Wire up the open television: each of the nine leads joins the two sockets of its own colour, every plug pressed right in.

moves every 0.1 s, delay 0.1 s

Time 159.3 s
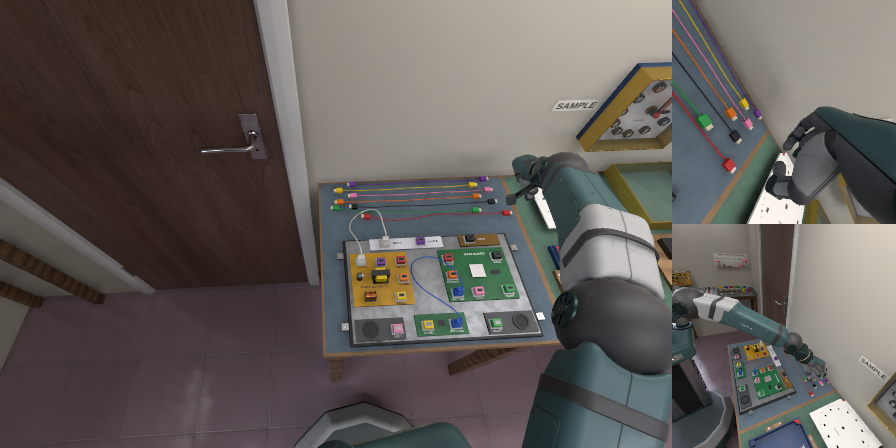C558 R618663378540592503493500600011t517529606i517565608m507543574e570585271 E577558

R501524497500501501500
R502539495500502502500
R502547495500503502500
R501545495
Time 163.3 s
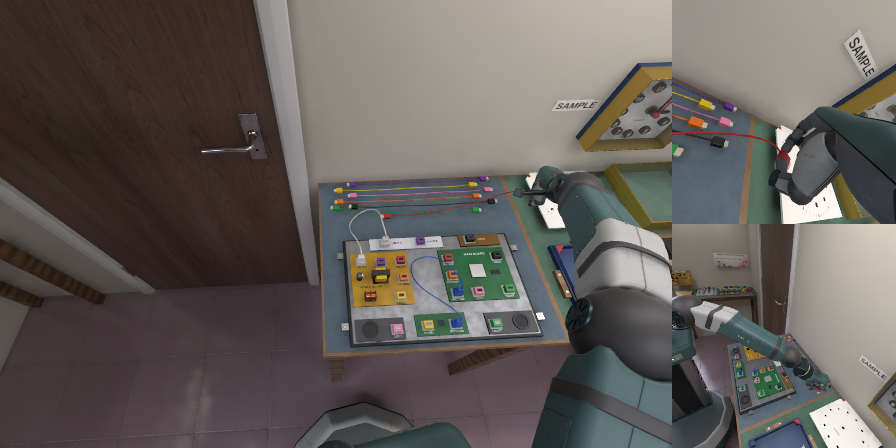C558 R627669375508599512544486589003t518534606i518559608m507545562e575588269 E577558

R479497505517526525500
R476498505518528528500
R475498505519527529500t502512493i503488493
R478499504516523525500
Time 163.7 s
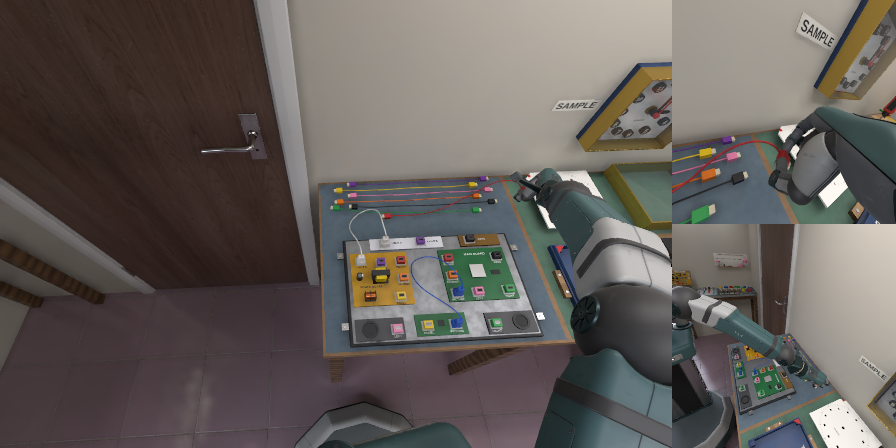C558 R618667378483591537578489562003t518534606i518559608m507545562e573582268 E577558

R484499504512516519500t502511494i501490494
R490500502507510512500i498490494
R496500501
hold
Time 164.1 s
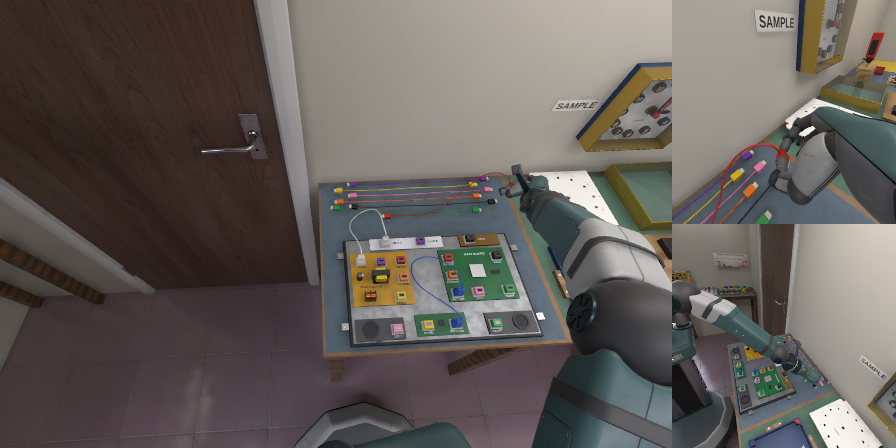C558 R610666380471576558592505540003t518534606i520559608m507545562e570579268 E577558

hold
hold
hold
B495500498
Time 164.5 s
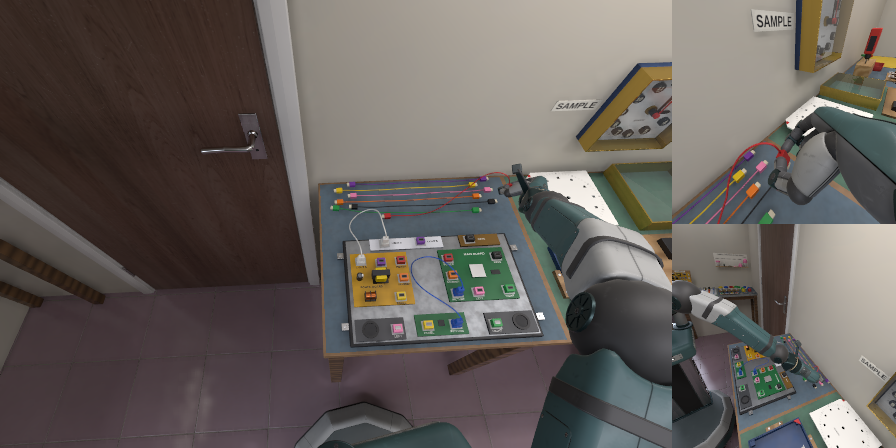C558 R610666381471575559592505539003t518534606i519559608m507545562e570579268 E577558

B486500493
B475500489
B465500485
B456501481
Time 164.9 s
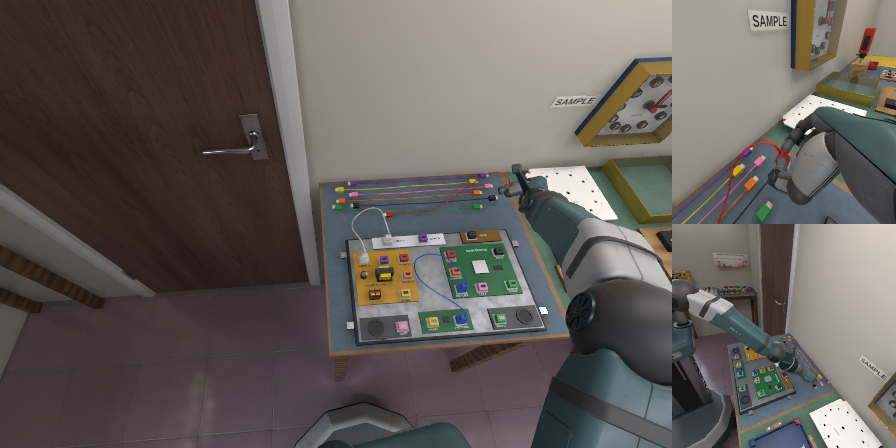C558 R610666381470575559592506539003t518534606i519559608m507545562e571580269 E577558

B448501476
R500499498 B442501474
B436501471
B433502468
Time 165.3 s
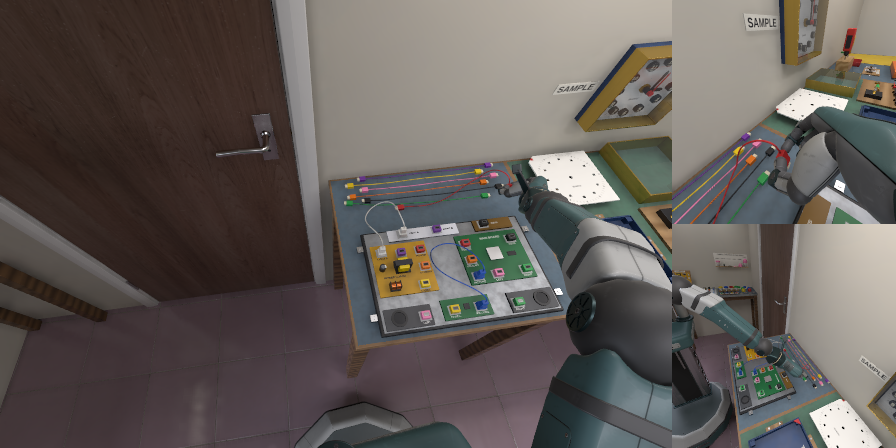C558 R610666380471575559592505539003t518534606i519559608m507545562e570579268 E577558

R501500500 B431502467
R501500500 B432502468
B434502470
B437502471
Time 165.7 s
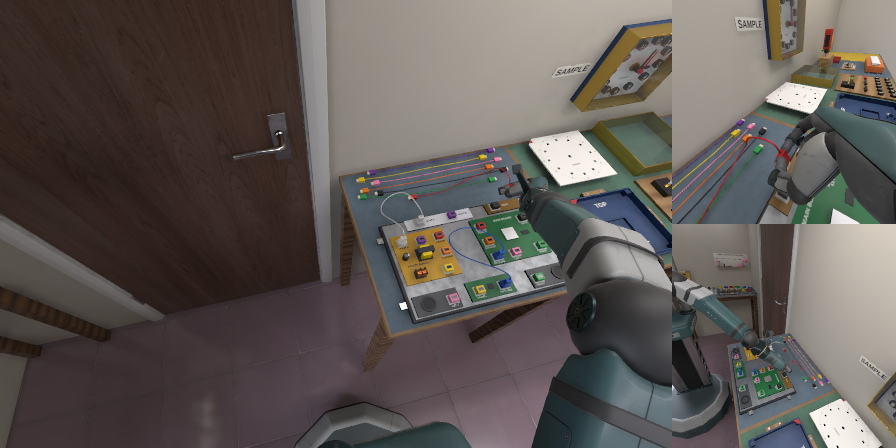C558 R611666380471575559592505539003t518534606i519559608m507545562e573579270 E577558

B442502474
B449501477
B458501481
B467501484
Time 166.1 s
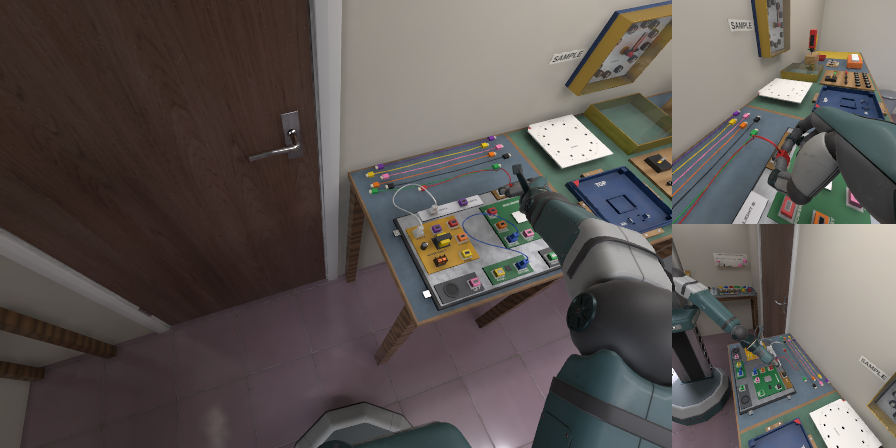C558 R611666381471575559592505539003t518534606i519559608m507545562e572579269 E577558

R500501501 B477501489
B487500496
hold
hold
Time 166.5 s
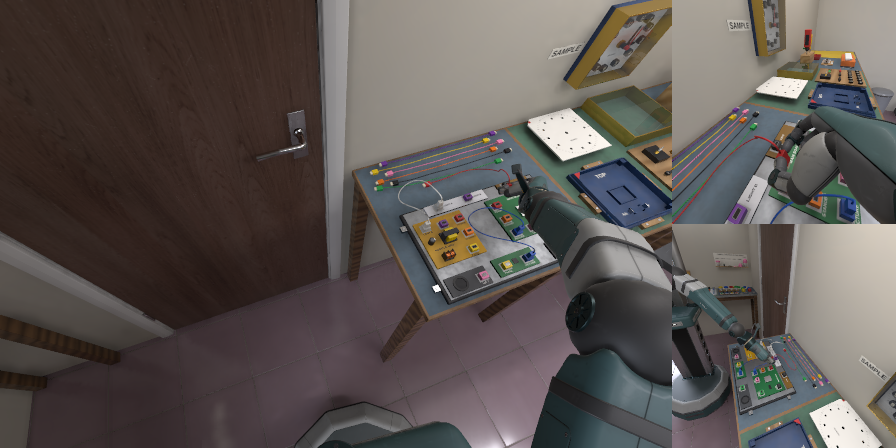C558 R610666381471575559592505539003t518534606i519559608m507545562e570579268 E577558

hold
hold
hold
hold
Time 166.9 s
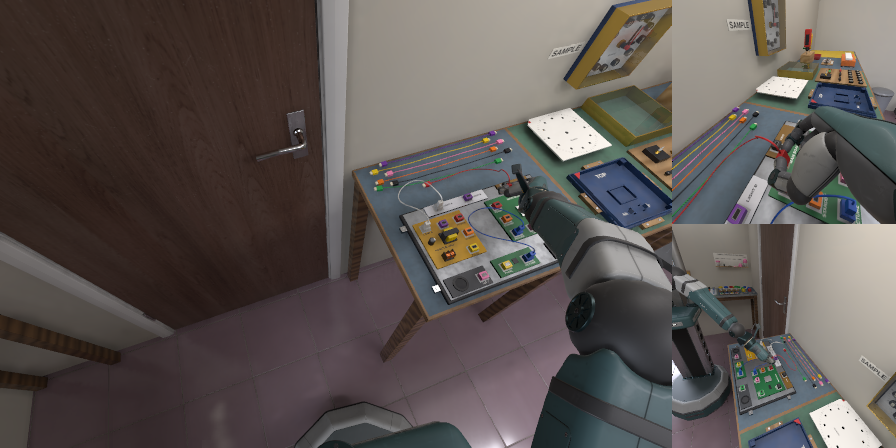C558 R610666381471575559592505539003t518534606i519559608m507545562e570579268 E577558

B500500500
hold
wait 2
R500504500498500501500t500509495i501491494
R499510500496499501500t500507497i501493496
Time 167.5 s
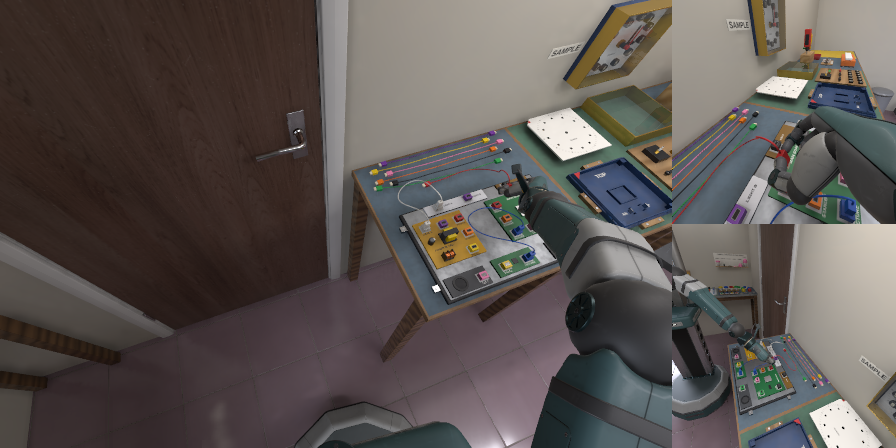C558 R610667381470575559592506539003t518534606i519559608m507545562e570579268 E577558

R499517501493499502500t500505497i501494496
R499522501491498503500t500504498i501495497
R499519501492498502500t500503498i501496497
R499513501494499501500t500503499i501497498
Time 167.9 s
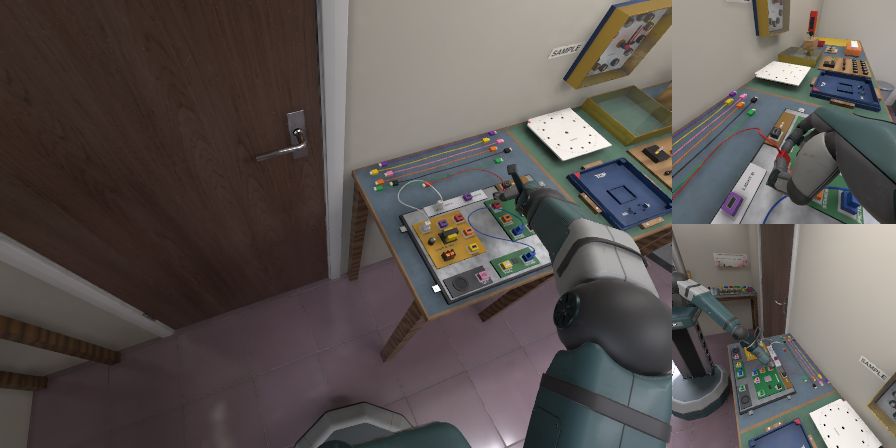C558 R609674381467580550591513540003t518534606i518559607m507545562e570585270 E577558

R500506500
R500502500499500500500t500502499m500500501
Ri500497499m500499501
Rm500499502
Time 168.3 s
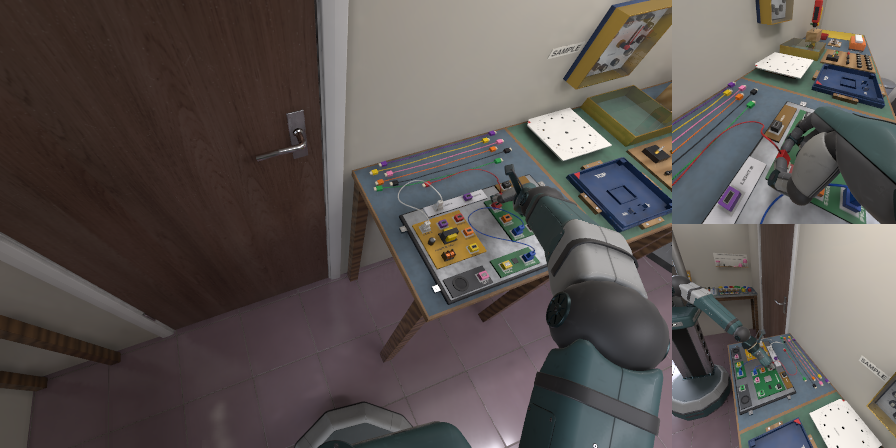C558 R609677381466582546590515540003t518534606i519559607m507545563e571588272 E577558

Ri500498499
R500502498
R499505497m500500501
R499506498
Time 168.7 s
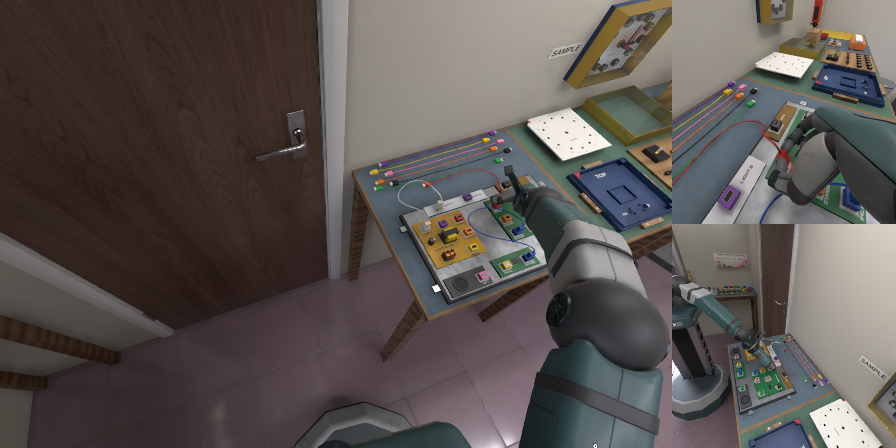C558 R609678380466582546590515540003t518534606i518559607m507544564e571588272 E577558

R499505500m500500501
R500503503501500500500t500501500
R500502504503500499500
R502501502506501498500
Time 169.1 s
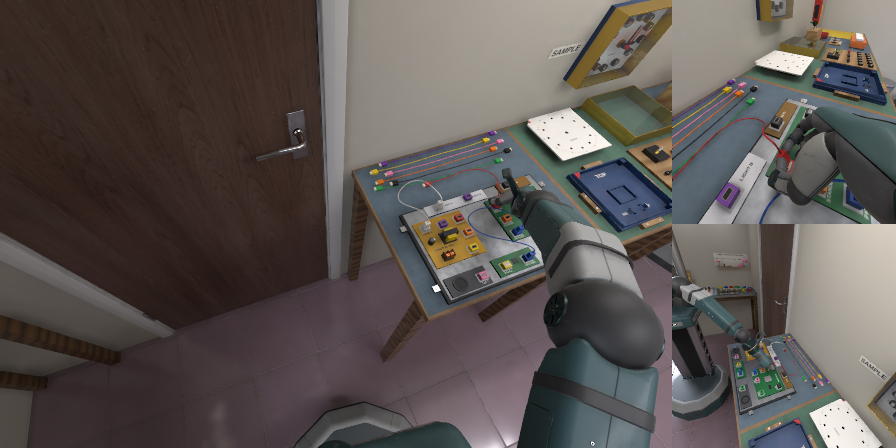C558 R609680381466582547590514540003t518533606i518559607m507544565e571590272 E577558

R503502500509502498500t500503499i501497499
R501501497511502497500
R498501495512502497500
R500501495510501497500t499504498i500497498
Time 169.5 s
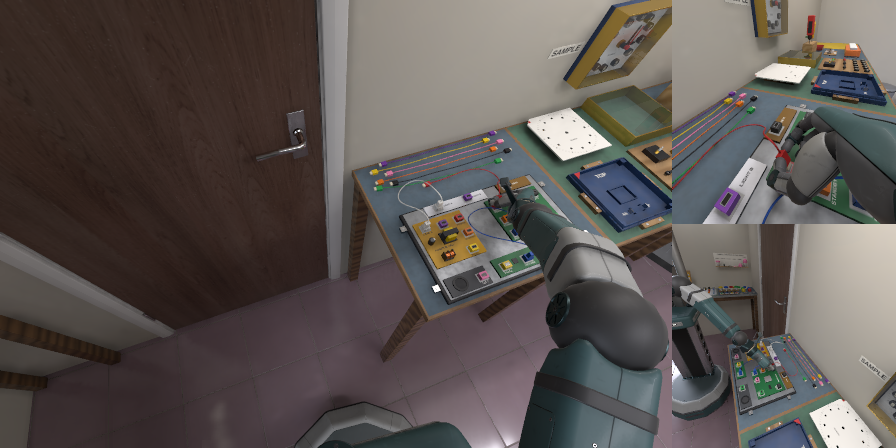C558 R610680381470576558592506540003t519533606i519559607m507544565e571589272 E577558

R502502496507501498500t499505498i500496498m500500499
R501502496505501498500i500495498m500500498
R499502496505501498500t500506498
R500502497505501498500t500507497i501494498m500501498
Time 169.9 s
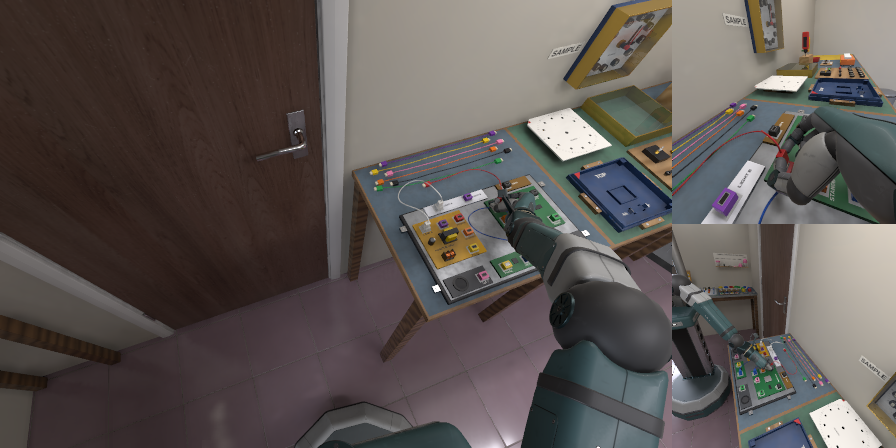C558 R610679380474569567592497538003t518533606i518559607m507544564e571587271 E577558

R501503497505501499500
R501503497505501498500i501494497
R500503497504500498500t499506497
R500502497502500499500
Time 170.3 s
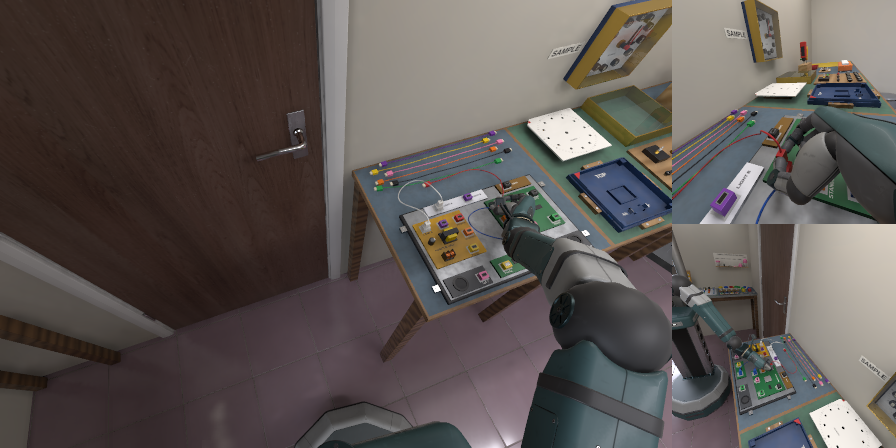C558 R610679379476565572592493538003t519534607i518558607m507545563e571588271 E577558

hold
R500502499
hold
Rt500510495i502492496m500499501
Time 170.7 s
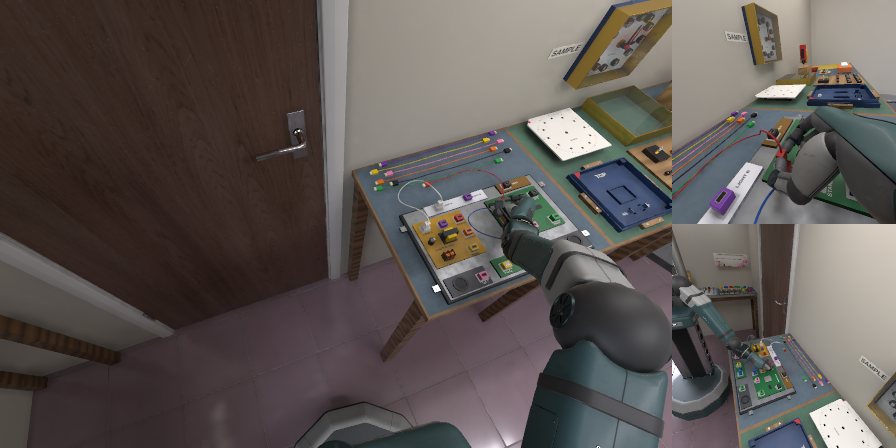C558 R610679379476564573592492537003t518533607i518558607m507545563e571588271 E577558

R500502500497499499500t501517490i503485491m500499502
R499502500495498498500t503525484i505478485
R499502500502501501500t502525483i504478484m500501500
R500503499509504504500
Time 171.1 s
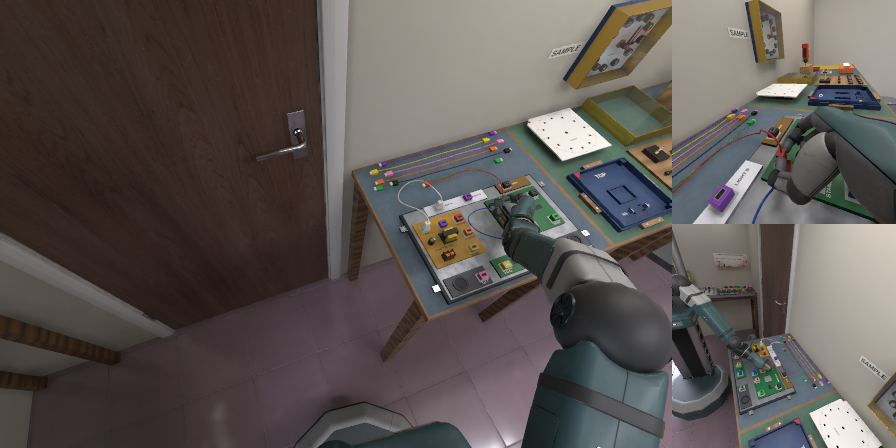C558 R610680379476567570592492539002t519534607i519558608m507544564e571588271 E577558

R500504499505502502500t503525483i505477484
R500504500497499499500m500500499
R500505501
R500507500
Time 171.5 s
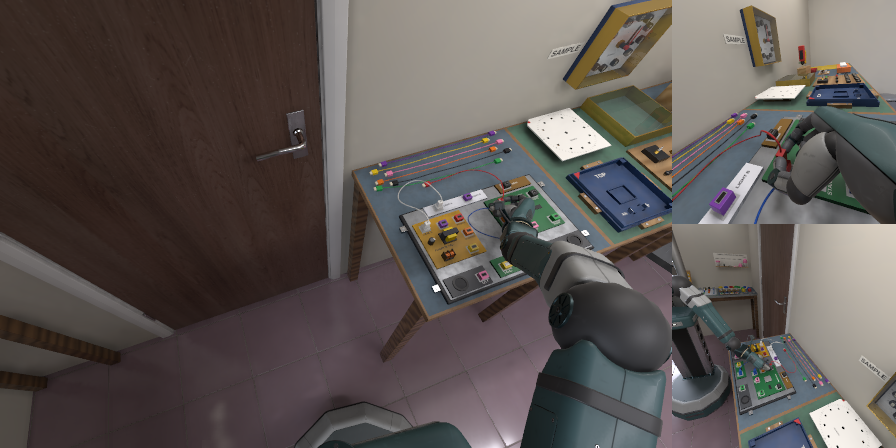C558 R610680379476563574593491537003t519534607i518558608m507545563e571589272 E577558

R500508500499500500500
R500508500
R499508500
R499510500
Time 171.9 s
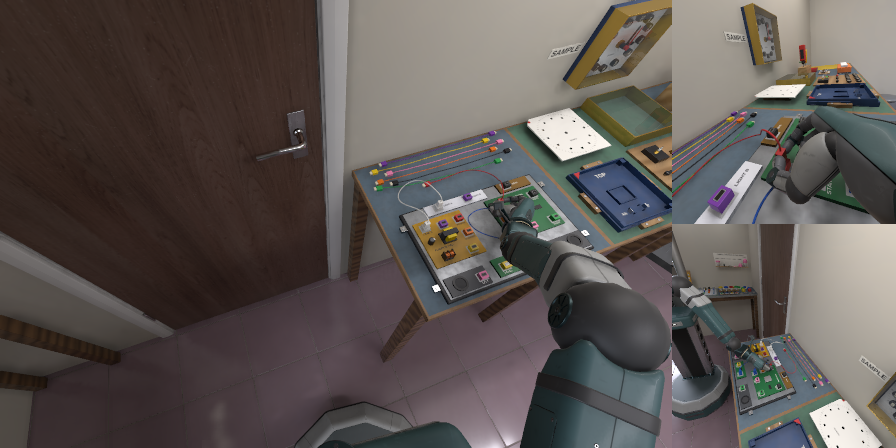C558 R610680379477564573592491537003t521534607i518558608m507545563e572589272 E577558

R499511500
R500510500
R500509500
hold
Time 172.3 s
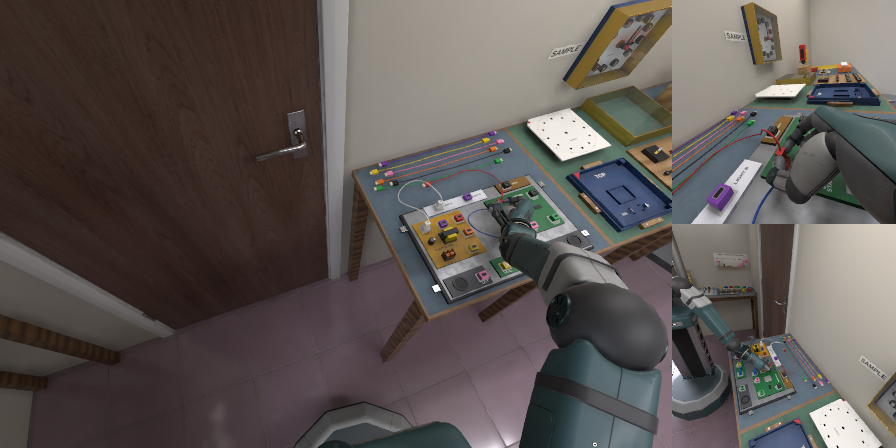C558 R610681379477564573592491537003t521534607i518558608m507545563e572590272 E577558

hold
R500508500t500523484i505479485m500500501
R500506500t499514492i503488492m500499505
R500504500t497502498i500499498m500500507
R500501500t496497501i499504500m500499509
R500497500i496504500m500499507
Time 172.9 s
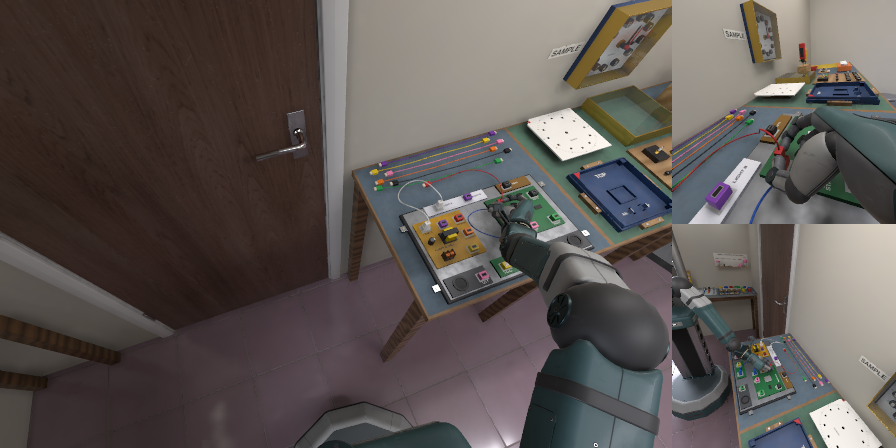C558 R610682379476564573592492537003t521534606i521559608m507545568e572590272 E577558

R501495498t497497500i498504500
R502488494
R502482490500501500500t499494499i498505500
R500474487t499485502i498516502
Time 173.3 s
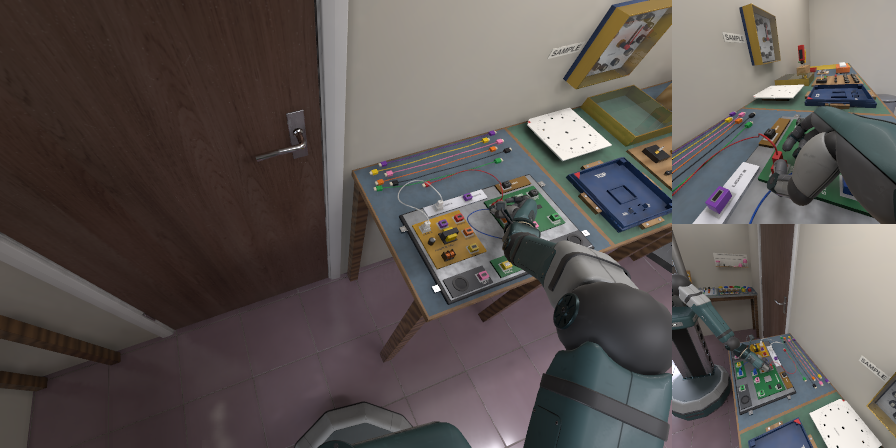C558 R611678377477564573593492537007t517531606i518563607m507543574e572587271 E577558

R495469486499500500500t498482511i497524515
R480471491497497499500t498479515i498518514
R463478498496494499500
R446488506496491499500t500492506i501503503
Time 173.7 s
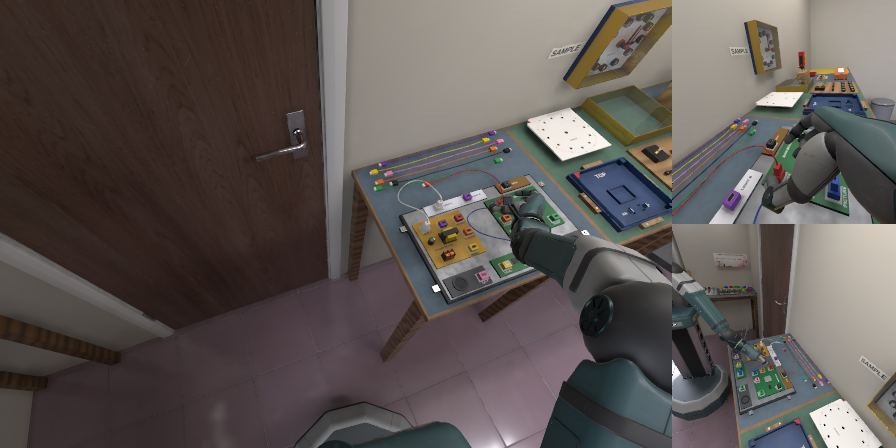C558 R605667372476566571592492539040t515510619i515587621m507543574e569574266 E577558

R436494510495488499500t499498502i500502501
R431498511494487498500t500500501
R429498512494486498500
R429499512495486498500t501499500
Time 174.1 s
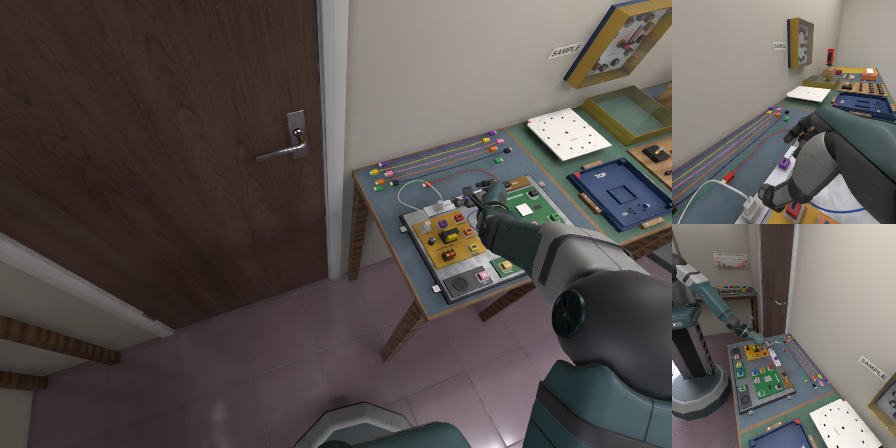C558 R579664375466572561584493555045t514506622i515588623m507543574e559568266 E577558

R429498512495487498500
R429498511495486498500
R429498511495486497500
R429498512496486497500
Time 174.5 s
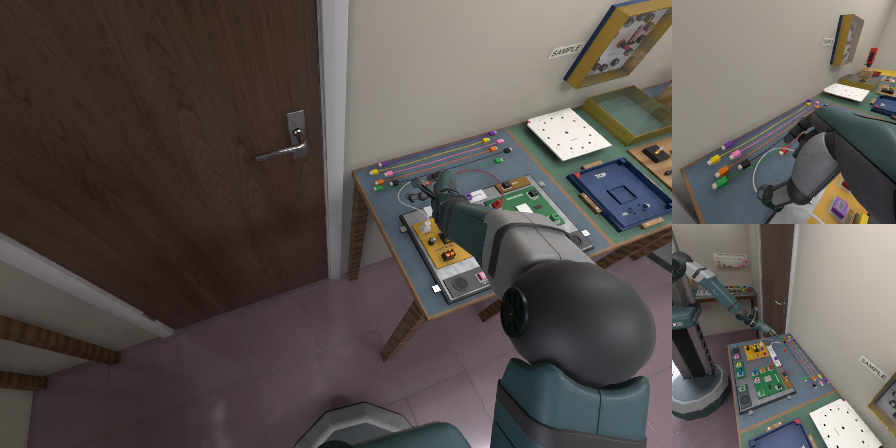C558 R545664380457578546569495572046t515505622i515588623m507543574e544567268 E577558

R429498512496487497500
R428498511496487497500
R429498511495487497500
R434498510496488497500t499500500
